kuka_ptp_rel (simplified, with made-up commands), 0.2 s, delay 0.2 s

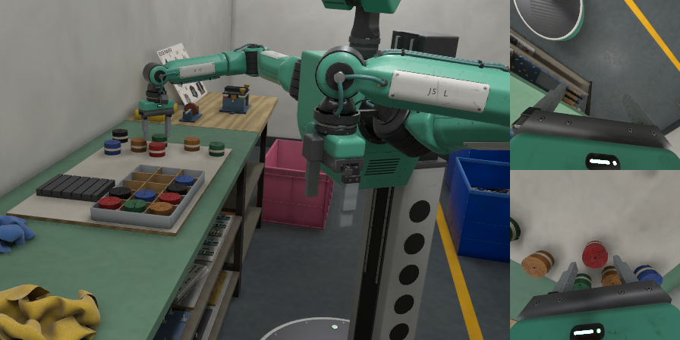R joints 99 88 -105 100 -91 84 -97, 469 -595 83, 0 0 -100, 95 31 0, 70. L joints 31 108 -15 126 113 -94 30, 356 465 268, 0 0 -100, 0 100 0, 110. Torso joints 570. Base. Camera 726 1153 594, -32 -89 -34, -95 32 5

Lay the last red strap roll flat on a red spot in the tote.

R: PTP_REL {A1 -0.61, A2 -0.18, A3 -0.28, A4 -0.01, A5 -0.14, A6 -0.88, A7 0.18}
